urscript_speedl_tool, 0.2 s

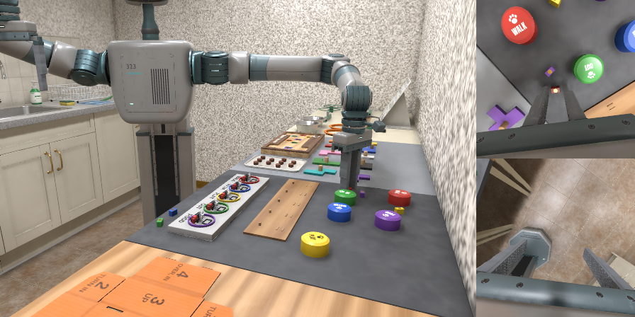R -600 71 975, 0 100 0, -100 0 0, 128. L 327 366 984, 0 100 0, -78 0 -62, 32. Base. Camera 387, 0 27 96, 100 0 0

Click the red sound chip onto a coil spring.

speedl(in_tool([0.000, 0.000, 0.000, 0.00, 0.00, 0.00]), a=5) # right
rq_move(0) # right
speedl(in_tool([0.000, 0.000, 0.003, 0.00, 0.00, 0.00]), a=5) # left
rq_move(192) # left
set_base([0.000, 0.000, 0.00])
